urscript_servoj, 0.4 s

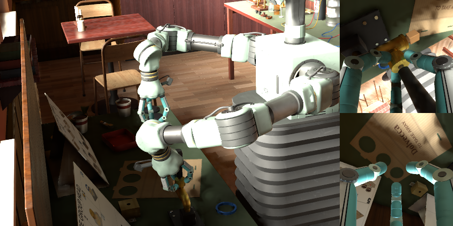R joints 97 40 -89 109 -122 114 121, 471 -182 225, 0 0 -100, 0 100 0, 36, tips 0 -26 146, 23 13 147, -23 13 147. L joints 92 32 -107 88 -81 85 -56, 462 102 125, -36 -34 -87, 28 -93 25, 27, tips 0 22 146, 16 -8 144, -21 -12 146. Torso joints 384. Base. Camera 791 1543 952, -20 -91 -37, -97 24 -7
servoj([1.6917, 0.6995, -1.5565, 1.8978, -2.1208, 1.9966, 2.1079]) # right
rq_move(190) # right
set_thumb([0.000, -0.026, 0.146]) # right
set_index([0.023, 0.013, 0.147]) # right
set_middle([-0.023, 0.013, 0.147]) # right
servoj([1.5993, 0.5587, -1.8699, 1.5328, -1.4189, 1.4806, -0.9707]) # left
rq_move(207) # left
set_thumb([0.000, 0.022, 0.146]) # left
set_index([0.016, -0.008, 0.144]) # left
set_middle([-0.021, -0.012, 0.146]) # left
set_torso([0.384])
set_base([0.000, 0.000, 0.0000])

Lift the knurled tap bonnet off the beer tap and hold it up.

servoj([1.6909, 0.6993, -1.5572, 1.8970, -2.1215, 1.9960, 2.1075]) # right
set_thumb([0.000, -0.026, 0.147]) # right
servoj([1.5837, 0.7754, -1.8455, 1.8964, -1.5898, 1.0294, 0.0779]) # left
rq_move(235) # left
set_thumb([0.000, 0.013, 0.142]) # left
set_index([0.008, -0.006, 0.141]) # left
set_middle([-0.009, -0.001, 0.139]) # left
set_base([0.000, 0.000, 0.0002])
